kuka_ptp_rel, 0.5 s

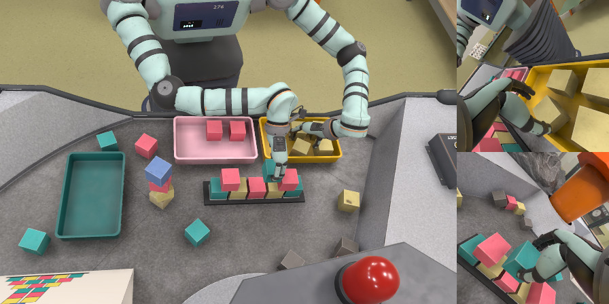R joints 92 7 -55 69 67 -117 117, 605 109 159, 0 0 -100, 99 -16 0, 45, tips 13 12 104, 18 69 105, 3 69 105. L joints 56 60 -35 87 147 -123 -54, 491 272 82, 0 0 -100, 64 76 0, 62, tips 13 -2 105, 18 -77 106, 3 -77 105. Torso joints 125. Base. Camera 1037 -256 1031, -49 24 -84, 25 96 13

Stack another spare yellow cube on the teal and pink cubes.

R: PTP_REL {A1 -3.08, A2 -0.85, A3 -5.06, A4 -2.70, A5 -5.45, A6 8.33, A7 -1.15}
R: GRIP(29.5)
R: SET_thumb({thumb_x 0.0, thumb_y 0.9, thumb_z 0.0})
L: PTP_REL {A1 -2.59, A2 -3.32, A3 0.51, A4 -2.98, A5 -4.99, A6 1.39, A7 -3.84}
L: GRIP(58.4)
L: SET_thumb({thumb_x 0.0, thumb_y -3.2, thumb_z 0.0})
L: SET_index({index_x 0.1, index_y 2.5, index_z 0.1})
L: SET_middle({middle_x 0.0, middle_y 3.2, middle_z 0.0})
